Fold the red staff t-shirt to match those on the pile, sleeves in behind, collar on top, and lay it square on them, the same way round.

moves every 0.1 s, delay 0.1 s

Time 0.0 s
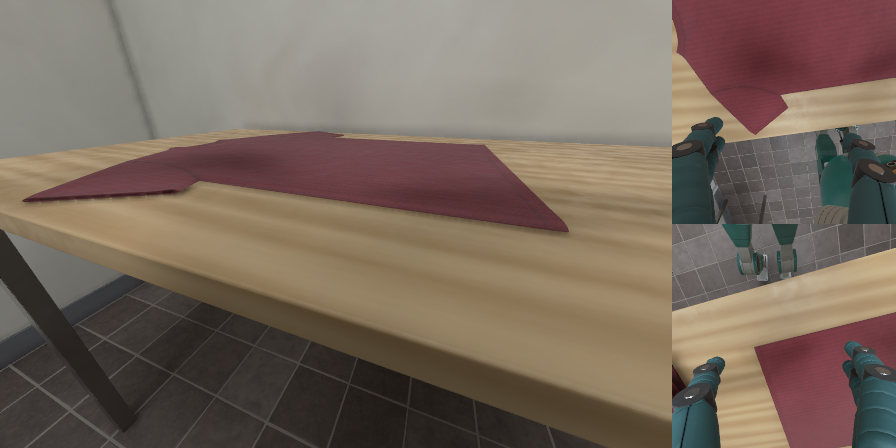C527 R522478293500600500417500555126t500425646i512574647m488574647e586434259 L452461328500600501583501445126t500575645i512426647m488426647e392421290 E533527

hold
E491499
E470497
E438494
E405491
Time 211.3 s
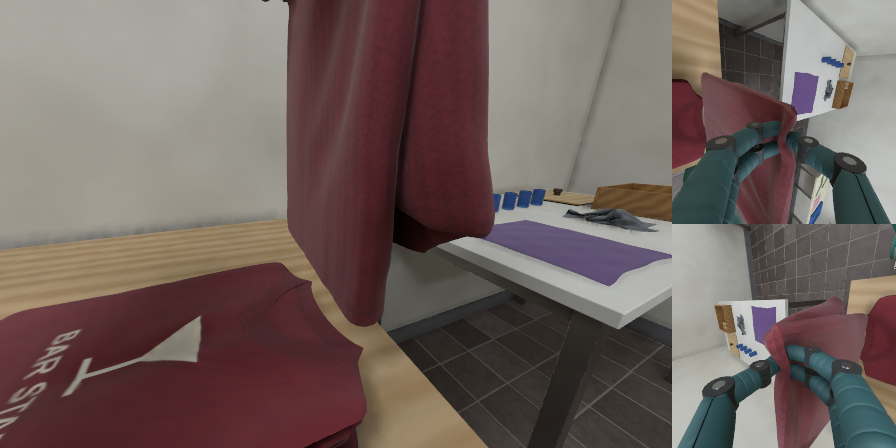C517 R505453296563571531436570470003t500490643i512510645m488510645e542398275 L485453341563572530565430531002t500510643i512490645m488491644e423448263 E474517

R509503500499501499500 L508504501499501499500
R510504500499501499500 L510505501
R509505500499502499500 L510507500499501499500
R509507500498502499500 L510508500
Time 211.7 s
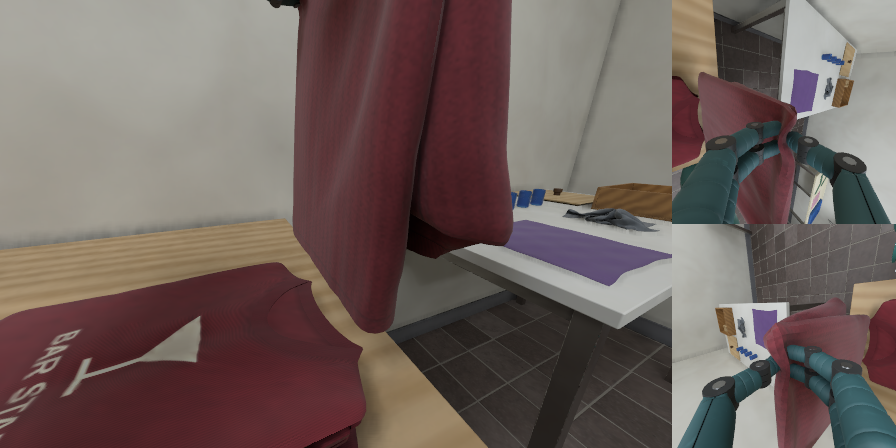C517 R509455296564571529436570470003t500490643i512510645m488510645e544398276 L488454341564571528565430531002t500510643i512490645m488491644e425448264 E474517

R507509499 L509509500499501499500
R504510498498501500500 L508511500
R501513498 L504513499499501499500
R499516498e494502501 L501514498
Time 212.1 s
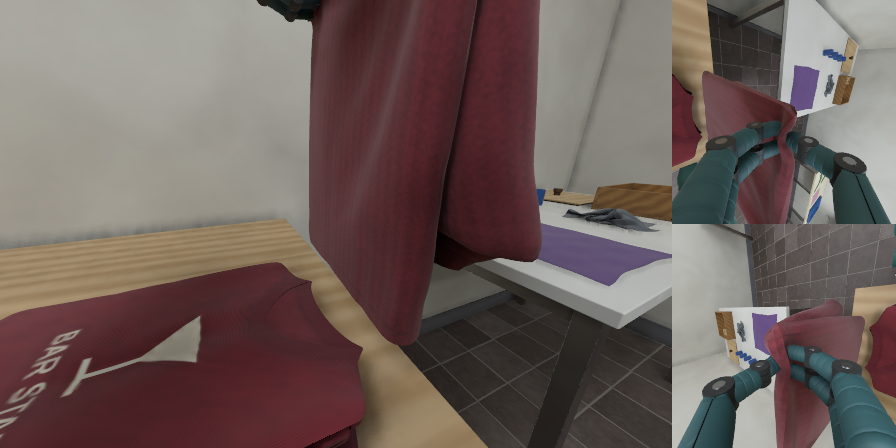C517 R512458296565571526436570469003t500490643i512510645m488510645e546399278 L492458341565571526564430530002t500510643i512490645m488491644e426451265 E474517

R498516498 L499516498
R497513497 L498517498
R495509497 L497515498
R493505496 L497511497499500500500
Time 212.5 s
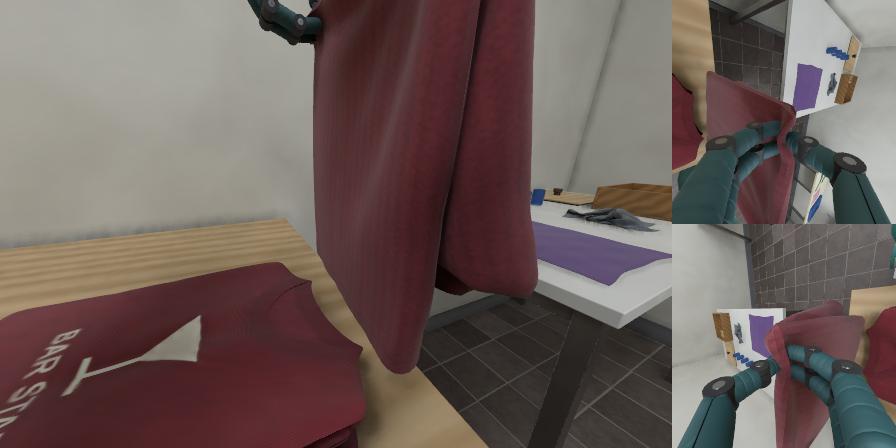C517 R511465295566571525436570469003t500490643i512510645m488510645e543400279 L492466340566571525564430530002t500510643i512490645m488491644e422456265 E474517

R489503495 L494507496
R486502493 L490504495
R484502493 L486502494
R483501493 L483501493
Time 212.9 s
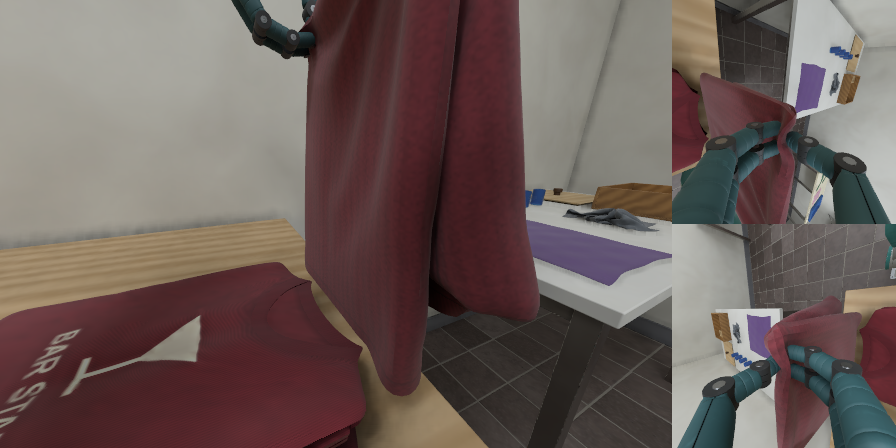C517 R507466293566571525436570469003t500490643i512510645m488510645e539401278 L490469339566571525564430531002t500510643i512490645m488491644e419458264 E474517

R484502494e483502494 L482501493
R485502494e484502493 L483502493
R486503494e485502494 L484502493
R487504494 L485504493
